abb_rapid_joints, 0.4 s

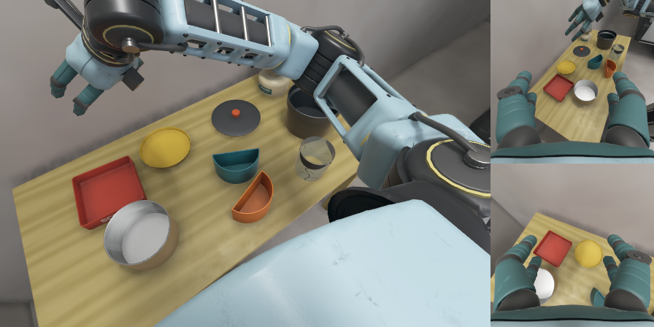R joints 77 30 -59 117 -129 89 -41, 524 -19 378, 66 29 -69, 42 -91 1, 101, tips 19 -59 131, 19 58 131, -19 58 131, -19 -58 131. L joints -8 58 55 130 -58 89 -115, 350 281 449, 45 -76 -47, -87 -49 -5, 112, tips 19 66 131, 19 -66 131, -19 -66 131, -19 66 131. Torso joints 767. Base. Head -35 58. Camera 110 -38 633, 43 -31 -85, -57 -82 0
T_ROB_R: MoveAbsJ [76.8,29.9,-58.8,116.6,-128.5,89.1,-40.8], vmax, fine, tool0;
T_ROB_R: g_MoveTo 100.8;
T_ROB_R: Set_thumb [18.6,-58.5,131.1];
T_ROB_R: Set_index [18.6,58.5,131.0];
T_ROB_R: Set_middle [-18.6,58.5,131.0];
T_ROB_R: Set_ring [-18.6,-58.4,131.0];
T_ROB_L: MoveAbsJ [-7.6,57.8,55.4,129.6,-57.9,88.9,-114.9], vmax, fine, tool0;
T_ROB_L: g_MoveTo 111.7;
T_ROB_L: Set_thumb [18.6,66.1,131.0];
T_ROB_L: Set_index [18.6,-66.1,131.0];
T_ROB_L: Set_middle [-18.6,-66.1,131.0];
T_ROB_L: Set_ring [-18.6,66.2,131.0];
Set_torso [767.3];
Set_base [0.0,0.0,0.0];
Set_head [-35.0,57.9];

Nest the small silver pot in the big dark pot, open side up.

T_ROB_R: MoveAbsJ [71.0,22.0,-66.9,116.9,-129.3,89.7,-40.0], vmax, fine, tool0;
T_ROB_R: g_MoveTo 101.7;
T_ROB_R: Set_thumb [18.6,-58.9,131.0];
T_ROB_R: Set_index [18.6,59.2,130.7];
T_ROB_R: Set_middle [-18.6,59.2,130.7];
T_ROB_R: Set_ring [-18.6,-59.1,130.8];
T_ROB_L: MoveAbsJ [-7.6,57.7,55.3,129.6,-57.9,88.8,-114.9], vmax, fine, tool0;
